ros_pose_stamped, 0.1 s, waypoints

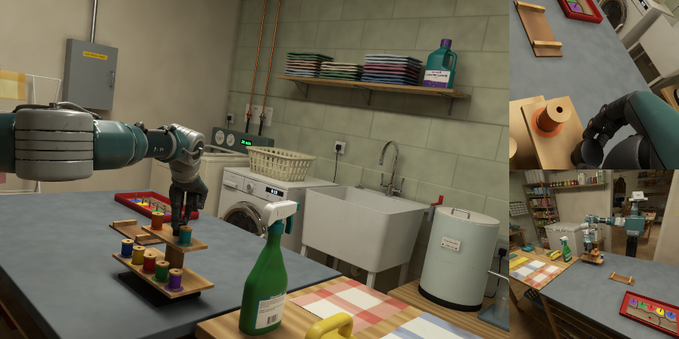R 559 -297 158, 0 0 -100, 80 60 0, 24, tips 16 27 124, 24 66 126, 5 66 126, -10 43 56, -22 42 51. Base. Camera -58 -1075 454, 73 67 -15, 68 -72 15
pose: {position: {x: 0.5586, y: -0.2966, z: 0.1584}, orientation: {x: -0.446, y: -0.895, z: 0.000, w: 0.003}}
gripper: {position: 0.0239}
thumb: {thumb_x: 0.0159, thumb_y: 0.0270, thumb_z: 0.1241}
index: {index_x: 0.0237, index_y: 0.0658, index_z: 0.1256}
middle: {middle_x: 0.0050, middle_y: 0.0659, middle_z: 0.1255}
ring: {ring_x: -0.0098, ring_y: 0.0426, ring_z: 0.0560}
little: {little_x: -0.0218, little_y: 0.0415, little_z: 0.0508}
base: {forward: 0.0000, left: 0.0000, turn_left: 0.000}

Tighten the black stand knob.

pose: {position: {x: 0.5580, y: -0.2960, z: 0.1595}, orientation: {x: -0.536, y: -0.844, z: -0.001, w: 0.004}}
gripper: {position: 0.0091}
thumb: {thumb_x: 0.0213, thumb_y: 0.0658, thumb_z: 0.1061}
index: {index_x: 0.0206, index_y: 0.0442, index_z: 0.1177}
middle: {middle_x: 0.0052, middle_y: 0.0449, middle_z: 0.1155}
ring: {ring_x: -0.0097, ring_y: 0.0429, ring_z: 0.0558}
little: {little_x: -0.0215, little_y: 0.0415, little_z: 0.0507}
base: {forward: -0.0001, left: -0.0002, turn_left: 0.000}
